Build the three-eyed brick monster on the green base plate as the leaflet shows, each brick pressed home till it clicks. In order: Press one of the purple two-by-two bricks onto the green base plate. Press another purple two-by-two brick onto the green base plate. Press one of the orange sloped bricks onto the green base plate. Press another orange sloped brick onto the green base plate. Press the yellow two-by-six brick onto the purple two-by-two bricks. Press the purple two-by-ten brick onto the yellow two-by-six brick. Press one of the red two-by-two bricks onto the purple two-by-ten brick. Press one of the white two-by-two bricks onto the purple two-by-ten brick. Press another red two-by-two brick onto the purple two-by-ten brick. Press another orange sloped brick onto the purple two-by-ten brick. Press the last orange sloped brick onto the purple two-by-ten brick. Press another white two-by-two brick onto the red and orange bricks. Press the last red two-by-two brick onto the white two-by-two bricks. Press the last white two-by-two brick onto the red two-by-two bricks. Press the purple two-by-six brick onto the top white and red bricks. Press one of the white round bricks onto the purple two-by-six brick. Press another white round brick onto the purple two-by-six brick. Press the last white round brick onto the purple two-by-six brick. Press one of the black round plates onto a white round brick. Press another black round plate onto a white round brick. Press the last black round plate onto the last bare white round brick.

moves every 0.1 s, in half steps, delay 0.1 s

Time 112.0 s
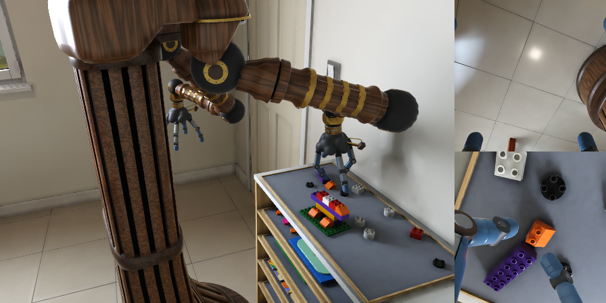C524 R593674573509600500400509496044t500468679i639500663m500532679r357500660e595576473 L427687705500600499599500490195t500610679i610500679m500390679r390500679e496625628

R477510565502496510500
R484514542501496506500
R492512521
R496506506
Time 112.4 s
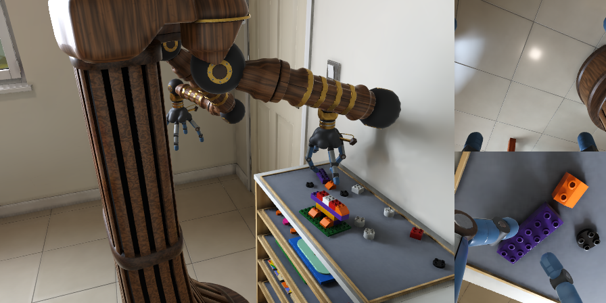C524 R588677589500600499400500493044t500468679i645500658m500532679r357500660e592580488 L427687705500600499599500490195t500610679i610500679m500390679r390500679e496625628

hold
hold
hold
hold
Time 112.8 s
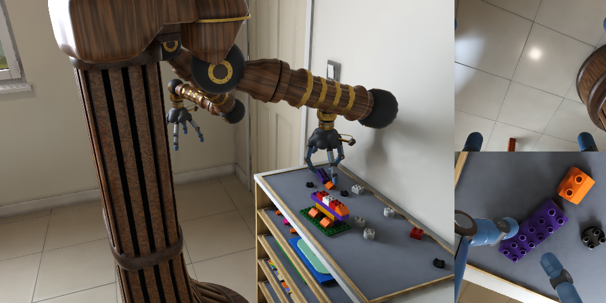C524 R587677589500600499400500493044t500468679i646500658m500532679r357500660e592580488 L427687705500600499599500490195t500610679i610500679m500390679r390500679e496625628

R498518496t500506500m500495500r497500498
R499536494t500511500m500489500e492518506
R499528494t500507497i499500501m500490496r499500499e494512505
R500508496t500501500i500500499m500499500r499500499e497504503
